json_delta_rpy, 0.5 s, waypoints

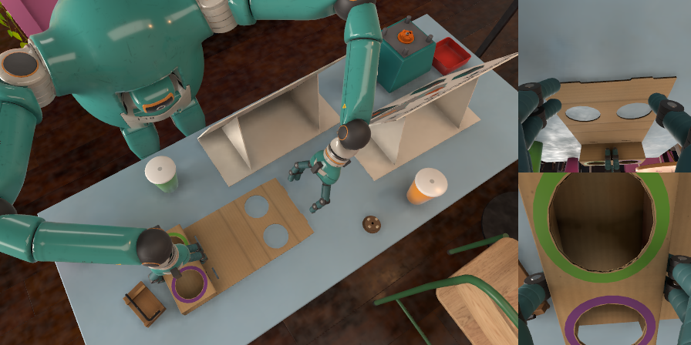R 542 -132 794, 0 2 -100, -3 100 2, 90, tips 0 -53 145, 12 53 146, -12 54 146. L 523 244 813, 2 -46 -89, 100 -6 5, 88, tips 0 53 146, 12 -51 147, -12 -52 147. Base. Camera 786 -31 1706, -38 20 -90, 48 88 -1

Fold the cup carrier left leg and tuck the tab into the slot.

{"right": {"position": {"x": -0.1, "y": -0.1, "z": -0.3}, "rotation": {"roll": -0.1, "pitch": 0.0, "yaw": 0.0}, "grip": 0.83, "thumb": {"thumb_x": 0.0, "thumb_y": -8.0, "thumb_z": -0.1}, "index": {"index_x": 0.0, "index_y": 7.3, "index_z": 0.1}, "middle": {"middle_x": 0.0, "middle_y": 6.0, "middle_z": 0.2}}, "left": {"position": {"x": 0.0, "y": -0.1, "z": -0.2}, "thumb": {"thumb_x": 0.0, "thumb_y": 0.4, "thumb_z": 0.2}, "index": {"index_x": 0.0, "index_y": 0.5, "index_z": -0.3}, "middle": {"middle_x": 0.0, "middle_y": -0.4, "middle_z": 0.0}}, "base": {"forward": -0.1, "left": 0.0, "turn_left": 0.0}}
